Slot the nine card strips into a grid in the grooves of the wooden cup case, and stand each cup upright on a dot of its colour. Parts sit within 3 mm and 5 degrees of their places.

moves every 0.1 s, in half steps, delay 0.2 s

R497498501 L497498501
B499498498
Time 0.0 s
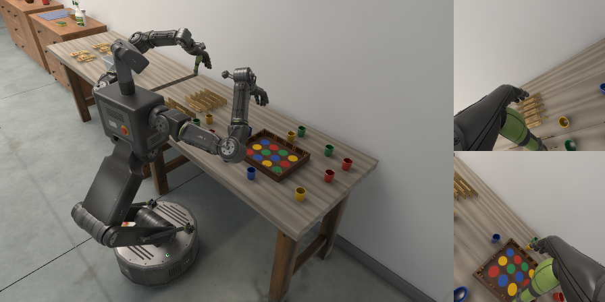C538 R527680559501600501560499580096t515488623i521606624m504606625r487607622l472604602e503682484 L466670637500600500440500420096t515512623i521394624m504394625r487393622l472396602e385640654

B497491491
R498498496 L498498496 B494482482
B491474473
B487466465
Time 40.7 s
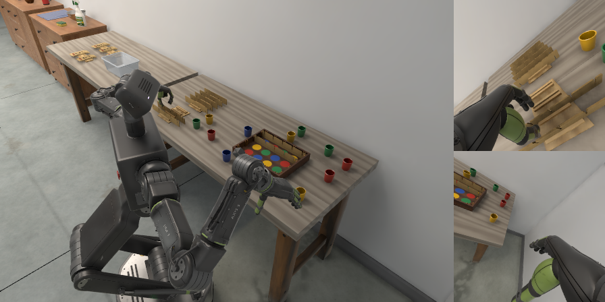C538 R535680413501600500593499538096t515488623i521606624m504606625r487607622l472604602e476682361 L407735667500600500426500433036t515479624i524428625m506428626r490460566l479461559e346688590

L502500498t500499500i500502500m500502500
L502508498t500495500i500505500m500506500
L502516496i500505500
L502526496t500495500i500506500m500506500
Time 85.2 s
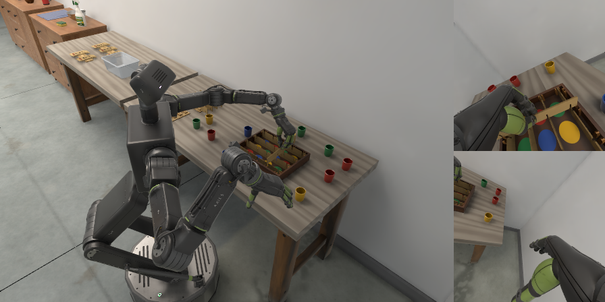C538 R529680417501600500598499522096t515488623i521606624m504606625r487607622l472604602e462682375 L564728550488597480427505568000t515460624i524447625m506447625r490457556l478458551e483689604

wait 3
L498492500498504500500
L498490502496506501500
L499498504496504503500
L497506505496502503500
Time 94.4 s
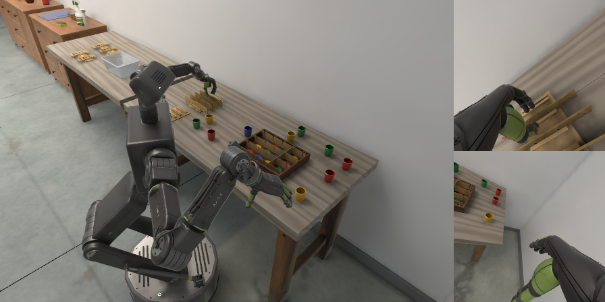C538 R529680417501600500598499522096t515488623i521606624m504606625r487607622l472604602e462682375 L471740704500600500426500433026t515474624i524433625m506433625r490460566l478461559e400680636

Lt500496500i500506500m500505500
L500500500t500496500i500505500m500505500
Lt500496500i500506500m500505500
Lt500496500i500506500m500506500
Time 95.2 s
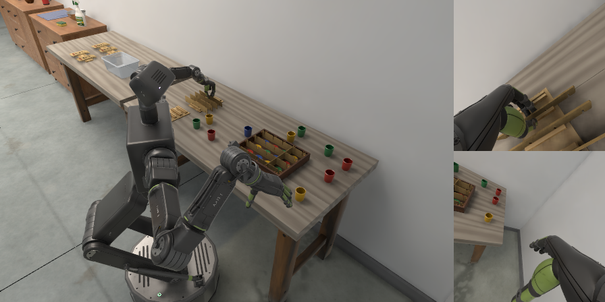C538 R529680417501600500598499522096t515488623i521606624m504606625r487607622l472604602e462682375 L471744705500600500426500433004t515465624i524445626m506445626r490460566l478461559e400680636

Lt500495500
Lt500496498i499507499m500505498r500500499
Lt501490496i498510498m499509497r500500497l501500498
Lt501485493i497513496m499512495
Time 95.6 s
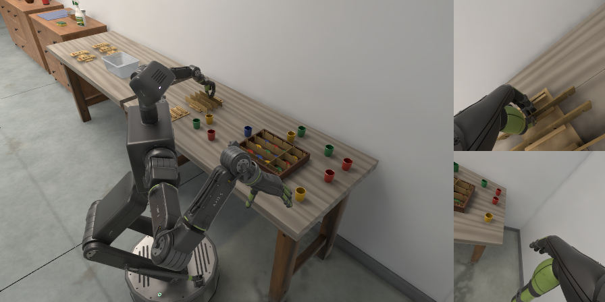C538 R529680417501600500598499522096t515488623i521606624m504606625r487607622l472604602e462682375 L470744704500600500426500433001t515461625i524445625m506445626r490460566l478461559e400680636

L500498498r500500497l501499497
L499490496i498510496m499509496r500500497
L497482496t502484494m499508496r500500497l501500498
L498470498r500500497l500500498
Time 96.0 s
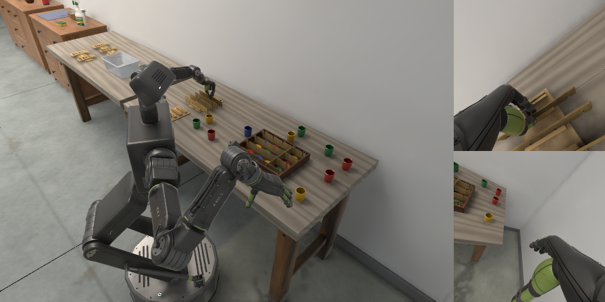C538 R529680418501600500598499522096t515488623i521606624m504606625r487607622l472604602e462682375 L471744705500600500426500433000t515461624i523448626m506448625r490460563l479460556e400680636

L500458498
L500446498r500500497l500500498
L500442498
L502454500i498508497r500499498l500499498
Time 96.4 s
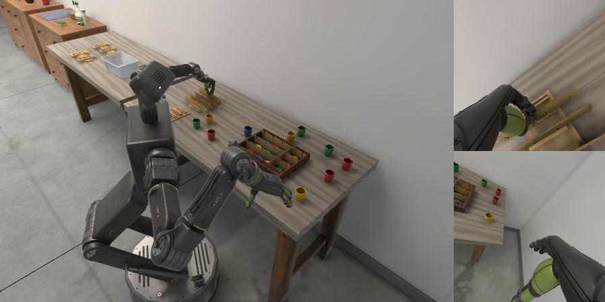C538 R529680417501600500598499522096t515488623i521606624m504606625r487607622l472604602e462682375 L470737704500600500426500433000t515461624i524449626m506448625r490460560l479460554e399679636

L502470500
L502486498
Lr499499499l500499499
hold
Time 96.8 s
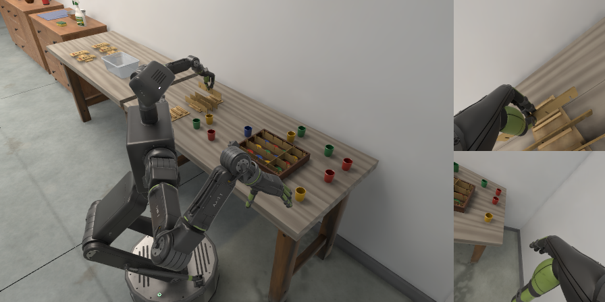C538 R529680417501600500598499522096t515488623i521606624m504606625r487607622l472604602e462682375 L470728704500600500426500433000t515461624i524448626m506448625r491459557l478459552e398679636

hold
Lt501484494r500499499
L502498498
L508498490502504500500
L518496478502506500500
L533494457500510500500
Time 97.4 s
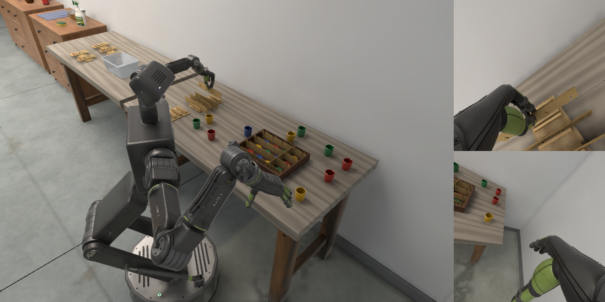C538 R529680417501600500598499522096t515488623i521606624m504606625r487607622l472604602e462682375 L471728704500600500426500433000t515461624i524449626m506448625r490458556l478458551e398679636

L547492437500516500500
L561490422500520500500
L566490415500522500500
L569490410500522498500
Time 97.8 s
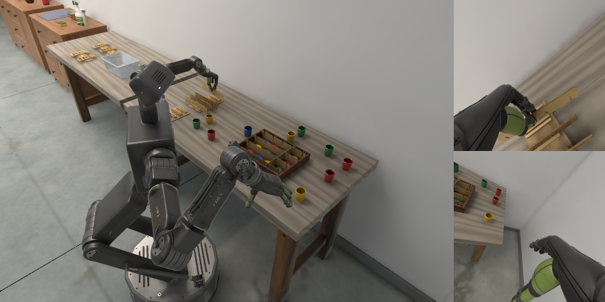C538 R529680417501600500598499522096t515488623i521606624m504606625r487607622l472604602e462682375 L479727693500600501419501441000t515461624i524449626m506448625r490458556l478458551e397678635

L567490411500522498500
L567492413500522500500
L567492411500524500500
L567492411500524498500
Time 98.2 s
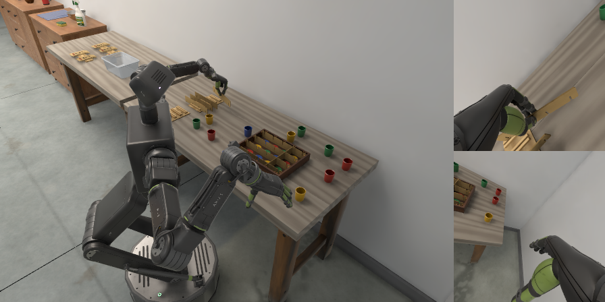C538 R529680417501600500598499522096t515488623i521606624m504606625r487607622l472604602e462682375 L493725674501600501411501455000t515461624i524449626m506448625r490458556l478458551e401679636

L565492411500524498500
L563492411500524500500
L563492409500524500500
L563494409500526498500
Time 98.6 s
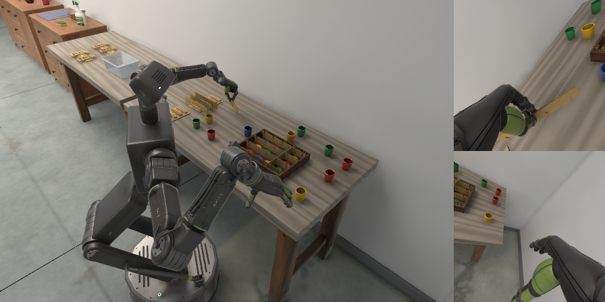C538 R529680417501600500598499522096t515488623i521606624m504606625r487607622l472604602e462682375 L508724654502600501404502472000t515461624i524449626m506448625r490458556l478458551e410682638

L561496408500528498500e555510502
L558498406500528498500e557508500
L558496406500526498500e564508496
L556498406500526500500
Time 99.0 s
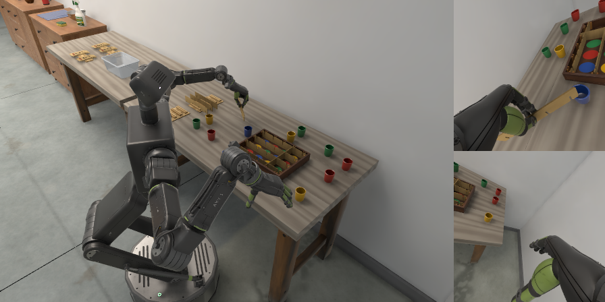C538 R529680417501600500598499522096t515488623i521606624m504606625r487607622l472604602e462682375 L521723634503600500400503492000t515461624i524449626m506448625r490458556l478458551e422685638

L556498406500528498500
L556500405500528498500
L554500405500528498500
L552500405500528498500
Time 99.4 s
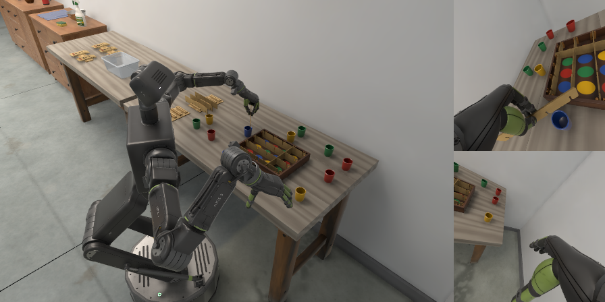C538 R529680417501600500598499522096t515488623i521606624m504606625r487607622l472604602e462682375 L534723613504600500401503513000t515461624i524449626m506448625r490458556l478458551e438688636

L552502405500528498500e578506470
L552502403500526498500e575504466
L552504403500526498500e576504460
L552506405502526498500
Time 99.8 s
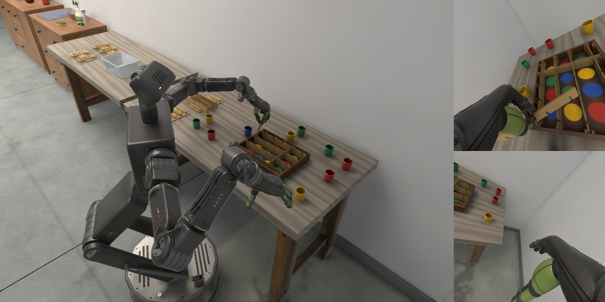C538 R529680417501600500598499522096t515488623i521606624m504606625r487607622l472604602e462682375 L546724591504600499406504533000t515461624i524449626m506448625r490458556l478458551e455690629

L552504405502524498500
L550506406500524498500
L550504406500524498500
L550504406500524498500
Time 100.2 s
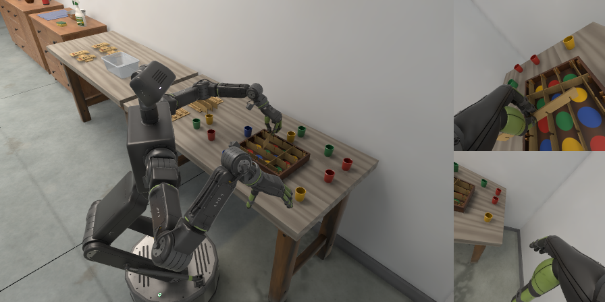C538 R529680417501600500598499522096t515488623i521606624m504606625r487607622l472604602e462682375 L558725570504600499414504551000t515461624i524449626m506448625r490458556l478458551e472691617

L550506406500524498500
L545506415500522498500m500506497r500499500e557494423
L539504426500520498500
L527500448500514498500
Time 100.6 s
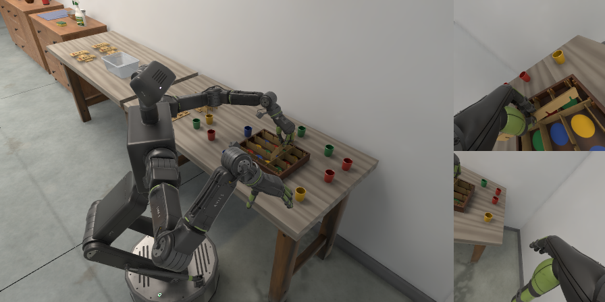C538 R529680417501600500598499522096t515488623i521606624m504606625r487607622l472604602e462682375 L569727548504600498425505566000t515461624i524449626m506448625r490458556l478458551e486691600

L515500469500508498500
L506498489
hold
hold
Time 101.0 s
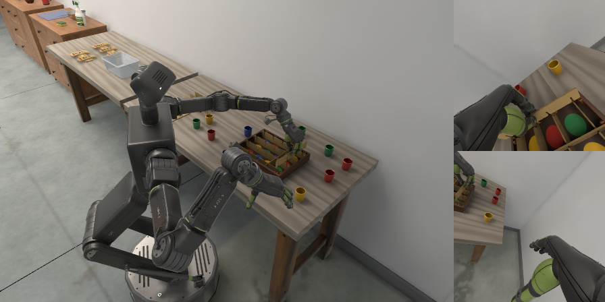C538 R529680417501600500598499522096t515488623i521606624m504606625r487607622l472604602e462682375 L574728538505600498432505573000t515461624i524449626m507448626r490457556l478458551e490691591

hold
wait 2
L496498503
L495498505
Lm499508496
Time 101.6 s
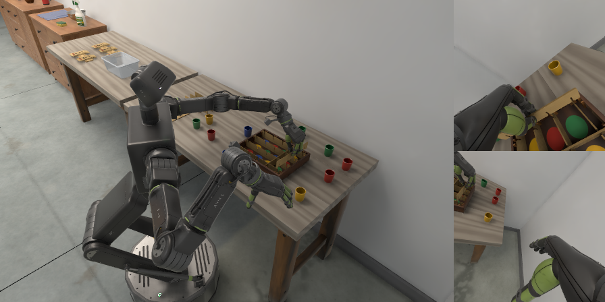C538 R529680417501600500598499522096t515488623i521606624m504606625r487607622l472604602e462682375 L575728538505600498431505573000t515461624i524449626m507448626r490457556l478458551e490691592

L496498503
hold
hold
L498502500500498498500
L498506502501496496500
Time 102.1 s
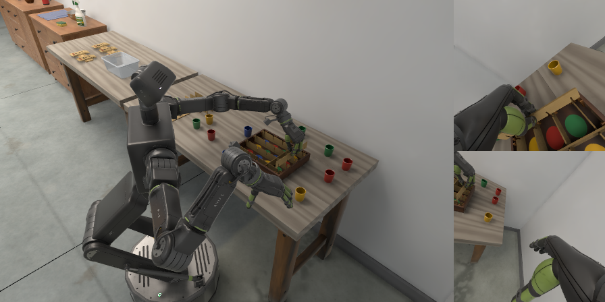C538 R529680417501600500598499522096t515488623i521606624m504606625r487607622l472604602e462682375 L574728538505600498431505573000t515461624i524449626m507448626r490457556l478458551e490691592

L496508503501496496500
L496506503499496496500
hold
hold
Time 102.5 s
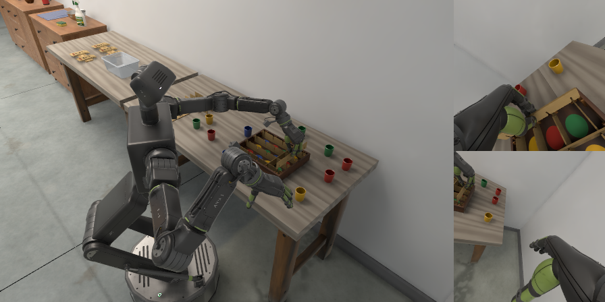C538 R529680417501600500598499522096t515488623i521606624m504606625r487607622l472604602e462682375 L574730538508600498430507571000t515461624i524449626m507448626r490457556l478458551e489693594

L498498500
hold
hold
L496498503502498498500
L496500503
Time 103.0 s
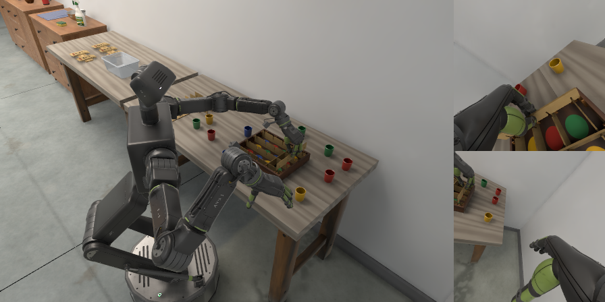C538 R529680417501600500598499522096t515488623i521606624m504606625r487607622l472604602e462682375 L574730538508600498429507570000t515461624i524449626m507448626r490457556l478458551e489693594

L496506503502498498500
L498512500
L498516500
L498516500
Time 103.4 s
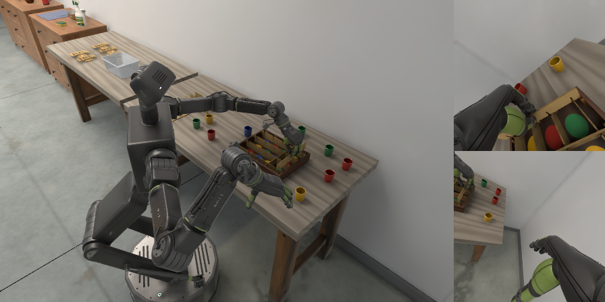C538 R529680417501600500598499522096t515488623i521606624m504606625r487607622l472604602e462682375 L574732539510600499428507569000t515461624i524449626m507448626r490457556l478458551e488694595

L496512501
L494504499
L494506499498500502500
L498514500
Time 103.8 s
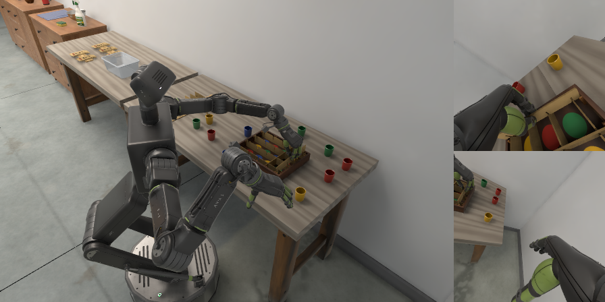C538 R529680417501600500598499522096t515488623i521606624m504606625r487607622l472604602e462682375 L574735538510600499428507569000t515461624i524449626m507448626r490457556l478458551e488695595

L500522502496500503500
L501526504495500505500
L501518504t503484494
L501510504498500502500
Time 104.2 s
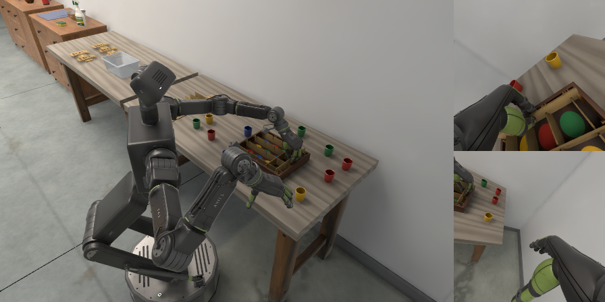C538 R529680417501600500598499522096t515488623i521606624m504606625r487607622l472604602e462682375 L574739538507600497428507569000t515461624i524449626m507448626r490457556l478458551e488698593

hold
hold
hold
hold
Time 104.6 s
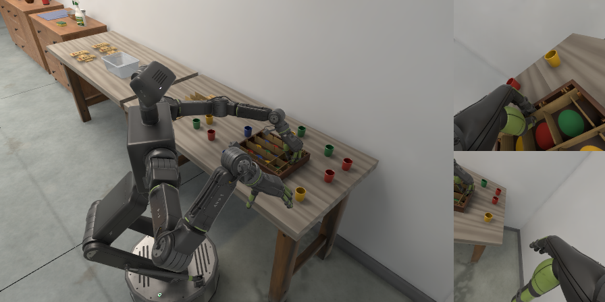C538 R529680417501600500598499522096t515488623i521606624m504606625r487607622l472604602e462682375 L574741539505600496428507569000t515461624i524449626m507448626r490457556l478458551e488699593

Lt500506500i500501500m500501500l501500500
Lt501504499i500501500m500501500
Lt502503499i500501500m500501500
Lt501505499
Lt499509500m500500499
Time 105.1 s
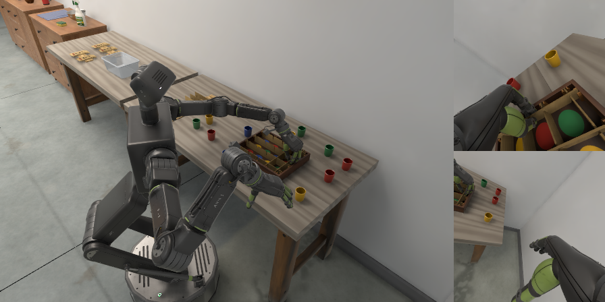C538 R529680417501600500598499522096t515488623i521606624m504606625r487607622l472604602e462682375 L574741539506600496428507569002t516465623i524448626m507447626r490457556l479458551e488698593

Lt498507501i499500500
Lt498504501
hold
Lm500501500
